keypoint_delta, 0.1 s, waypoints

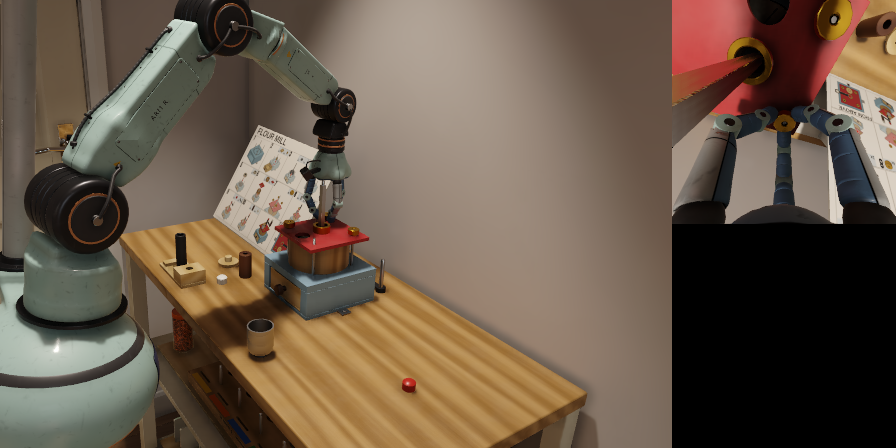R 5 473 1285, -1 100 0, -44 0 90, 19, tips 0 -17 147, 15 9 147, -16 9 147. Base. Camera 641, 2 36 93, 100 -5 0

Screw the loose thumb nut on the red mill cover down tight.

R500500500494499514507499487t500514493i485490490m516491490 B501499500
